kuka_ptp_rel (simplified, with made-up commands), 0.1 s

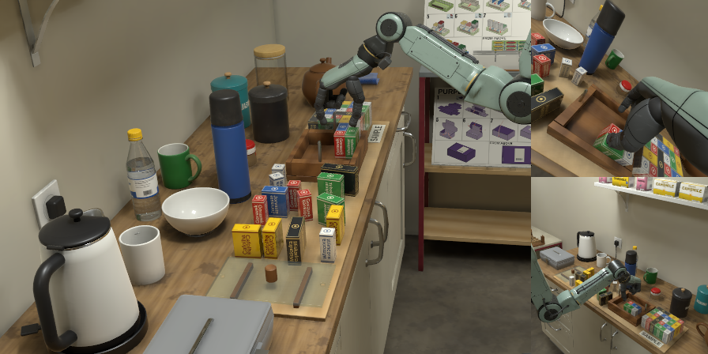R joints 33 8 110 15 -81 -21, 565 -229 133, 6 -1 -100, 98 -16 7, 33, tips 19 20 149, 19 93 150, 8 52 89, -14 48 80. Torso joints 786. Camera 598 1454 776, 9 -90 -42, -99 -5 -9

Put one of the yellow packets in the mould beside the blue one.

PTP_REL {A1 -1.71, A2 0.32, A3 -0.09, A4 1.42, A5 -0.83, A6 -1.79}
GRIP(41.5)
